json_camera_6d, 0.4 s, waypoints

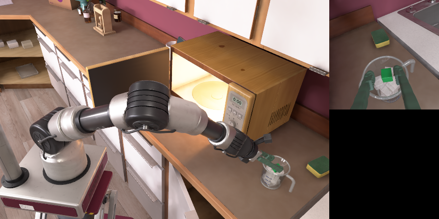R 404 198 1014, 74 39 55, 27 58 -77, 39. Camera 885, 0 -79 -61
{"arm": {"position": [0.404, 0.198, 1.014], "rotation": [0.619, -0.714, -0.327, 0.268, 0.583, -0.767], "gripper": 0.039}}

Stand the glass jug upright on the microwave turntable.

{"arm": {"position": [0.384, 0.193, 1.004], "rotation": [0.618, -0.714, -0.328, 0.269, 0.584, -0.766], "gripper": 0.079}}
